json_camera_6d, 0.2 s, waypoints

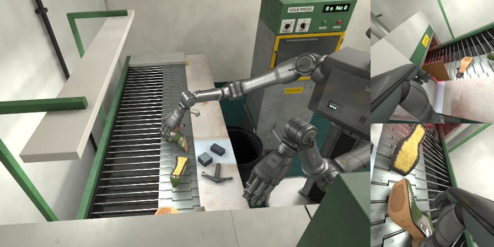R -80 49 1501, -16 51 85, -66 58 -47, 96, tips 18 -2 148, 25 112 149, 5 113 149, -15 113 145, -32 110 128. L 272 227 880, 4 77 64, 83 -38 41, 114, tips 18 13 147, 25 -124 148, 5 -124 149, -15 -125 145, -33 -123 122. Camera 1061, -4 -77 -64
{"right": {"position": [-0.080, 0.049, 1.501], "rotation": [0.733, 0.635, -0.246, -0.662, 0.581, -0.474], "gripper": 0.096, "thumb": [0.018, -0.002, 0.148], "index": [0.025, 0.112, 0.149], "middle": [0.005, 0.113, 0.149], "ring": [-0.015, 0.113, 0.145], "little": [-0.032, 0.110, 0.128]}, "left": {"position": [0.272, 0.227, 0.880], "rotation": [-0.558, -0.512, 0.652, 0.829, -0.382, 0.409], "gripper": 0.114, "thumb": [0.018, 0.013, 0.147], "index": [0.025, -0.124, 0.148], "middle": [0.005, -0.124, 0.149], "ring": [-0.015, -0.125, 0.145], "little": [-0.033, -0.123, 0.122]}}

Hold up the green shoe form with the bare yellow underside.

{"right": {"position": [-0.080, 0.048, 1.500], "rotation": [0.734, 0.632, -0.248, -0.661, 0.582, -0.472], "gripper": 0.097, "thumb": [0.018, -0.002, 0.148], "index": [0.025, 0.113, 0.150], "middle": [0.005, 0.113, 0.149], "ring": [-0.015, 0.114, 0.145], "little": [-0.033, 0.114, 0.127]}, "left": {"position": [0.271, 0.227, 0.880], "rotation": [-0.559, -0.513, 0.652, 0.829, -0.382, 0.410], "gripper": 0.114, "thumb": [0.018, 0.013, 0.147], "index": [0.025, -0.124, 0.148], "middle": [0.005, -0.124, 0.149], "ring": [-0.015, -0.125, 0.145], "little": [-0.033, -0.123, 0.122]}}
